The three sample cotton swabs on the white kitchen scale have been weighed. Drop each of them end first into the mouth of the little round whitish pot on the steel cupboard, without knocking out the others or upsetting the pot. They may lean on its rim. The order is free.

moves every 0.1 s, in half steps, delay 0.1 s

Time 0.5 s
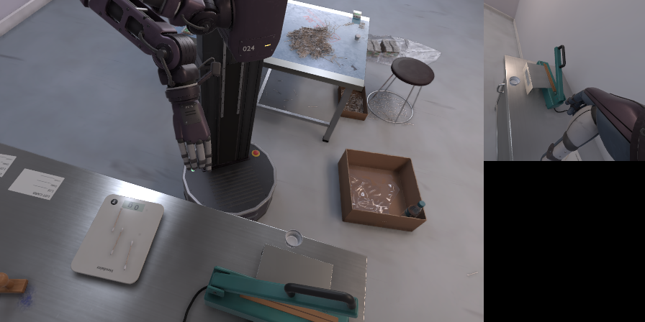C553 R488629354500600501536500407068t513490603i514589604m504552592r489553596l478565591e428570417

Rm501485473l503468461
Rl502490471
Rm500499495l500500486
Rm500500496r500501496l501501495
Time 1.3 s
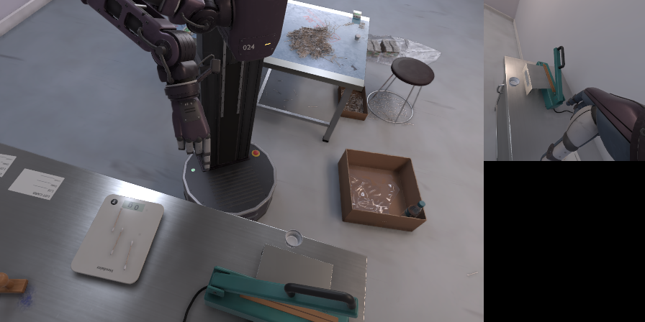C553 R488625354500600501536500407061t513489603i513589604m505537562r491534556l482533550e428567417

R504448502e498458504
R502448501e498458504
R501456503e497460501
R501460503e498460499
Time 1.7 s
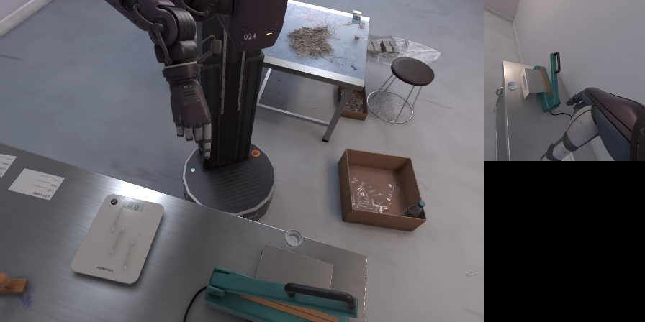C553 R488615354500600500536500407061t513489603i513589604m505537562r491534556l482533550e428557418

R502456501e498458499
R502454501e500458500
R502458501e500460500
R502460501e498462499
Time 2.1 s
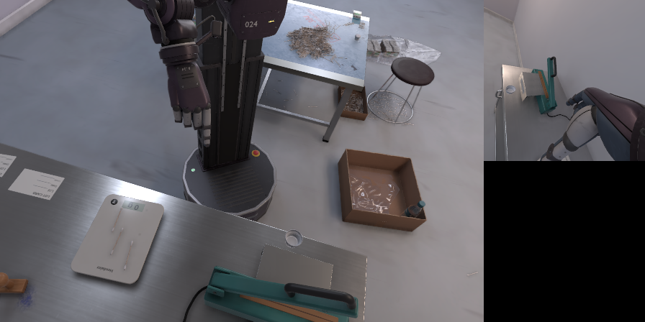C553 R488606354500600501536500407061t513489603i513589604m505537562r491534556l482533550e428548418

R502458501e498460499
R504458502e498458499
R503466503e499460497
R503478503e498472499
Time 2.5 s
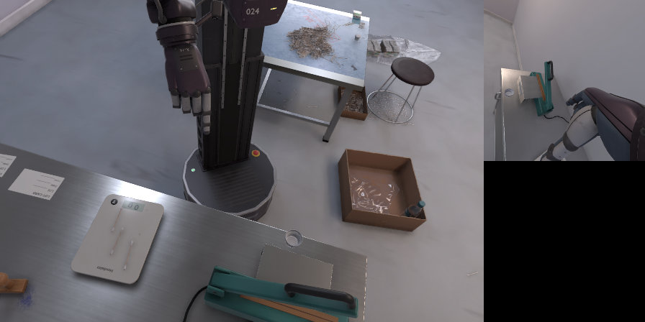C553 R488598354500600500536500407061t513489603i513589604m505537562r491534556l482533550e428541417

R502492501
hold
hold
hold
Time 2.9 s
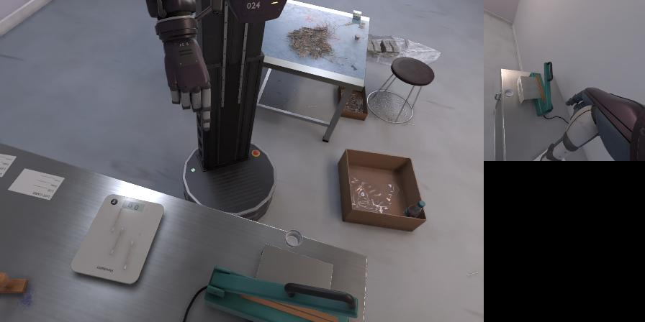C553 R488597354500600501536500407061t513489603i513589604m505537562r491534556l482533550e428537417

hold
R489512506502506495500t500507501i500493501
R474530510502514490500t500511498i500489497
R455552513504526486500t500512494i500486490
R441568515504534486500t500512488i500488487
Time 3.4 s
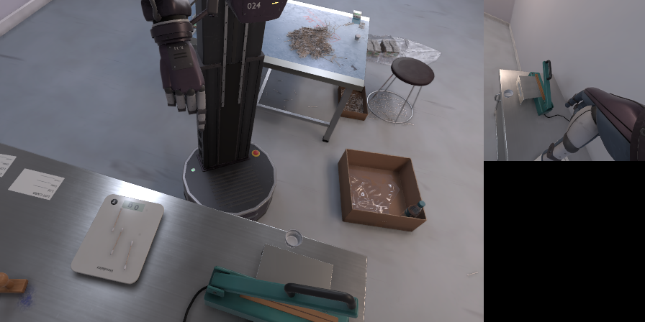C553 R484601355505600502529500404047t513498603i513578603m505537562r491534556l482533550e423544419

R436576515503536488500t500511488i500490490
R438578511500536489500t501512493i501490496
R442578507500538491500t501511497i501490499
R444578503499538493500t501511499i501492500
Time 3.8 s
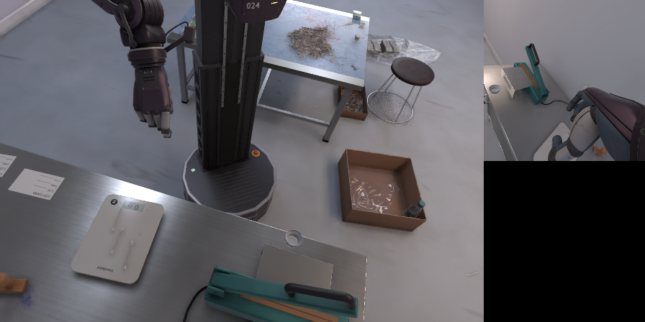C553 R470617357516599500502500400025t513513591i513564592m505537562r491534556l482533550e413562425

R444578499499540493500t501508499
R444576497499540493500t500502500
R447576496499538493500t499501499i501493498m501500499r500500498l500500499
R450574495498538495500t500499500i500498500m500500501r500500499l500499500
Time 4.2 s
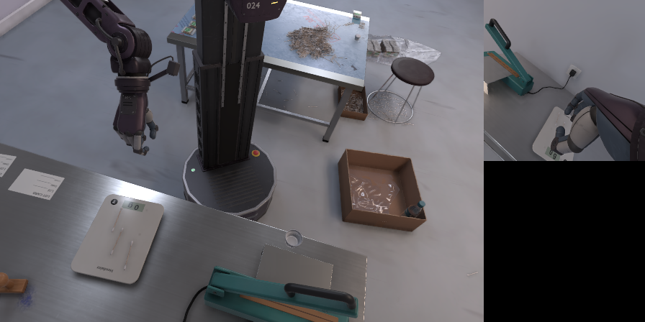C553 R458634356521598494474500404013t514521591i514558592m505537562r491534556l482533550e411566427

R453574492498538495500t500501500m500500501
R455572488496540494500t501506498i501495498m500500499r500500499l500500499
R457570487495540496500t500502500i500501500m501500500r500500501l500501500
R461568489495538496500m500500501
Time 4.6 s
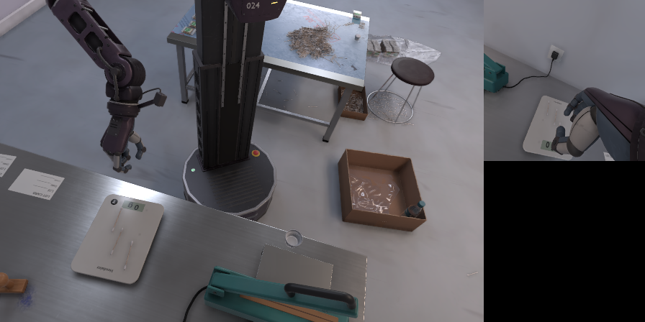C553 R448650354523596486447500415008t514524590i515553590m505537562r491534555l482533549e411577425

R466566489495538496500t500498501i499503501m500500501r500500501l500500501
R468564488495540496500
R471562487496540498500
R475560487496538498500
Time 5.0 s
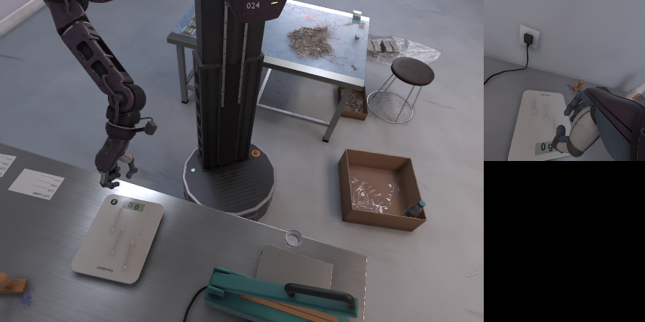C553 R440664351521595477425500434011t514523590i514556591m505537563r491533556l482533550e413591423

R478558486495538498500
R481556489495540498500
R484552491495540498500
R489550491494538499500
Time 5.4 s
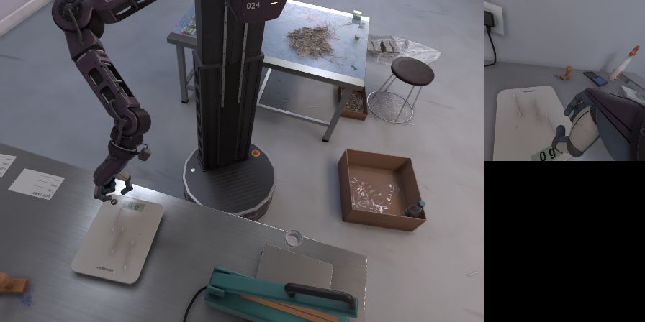C553 R435677348515594469409501458011t514523590i514556591m505537563r491533556l482533550e419605422

R493546492494538499500
R495542496494536499500
R496530498496524500500
R500522500499512502500
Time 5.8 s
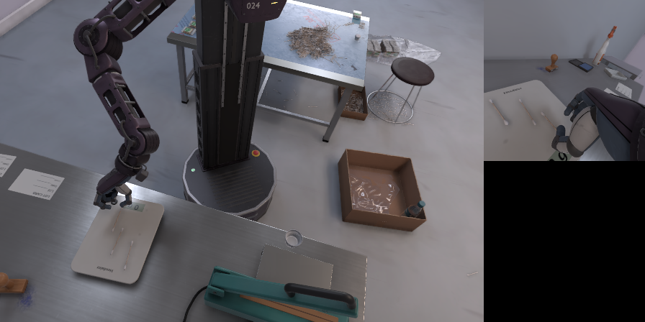C553 R433687346507592462402500483011t514523590i514556591m505537563r491533556l482533550e426616421

hold
R502502501
hold
hold
hold
